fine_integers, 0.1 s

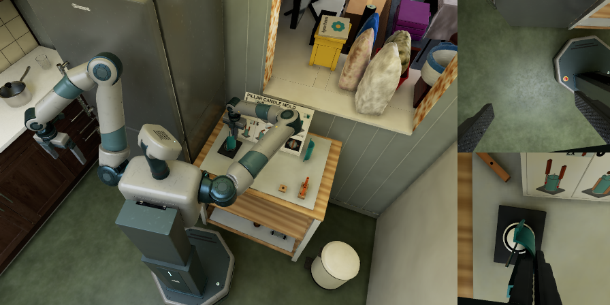R 593 -176 141, 0 -1 -100, -26 -97 1, 4. L 98 478 422, 1 0 -100, 0 -100 0, 128. Base. Camera -444 -397 1445, 57 14 -81, 22 -98 -2
59309,-17581,14123,31076,-4079,-55,376,9822,47829,42238,-31410,4,-98,12800,0,0,0

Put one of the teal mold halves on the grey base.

59443,-17236,13021,31158,-4091,1,0,9817,47820,42244,-31414,6,-91,12800,1,7,3
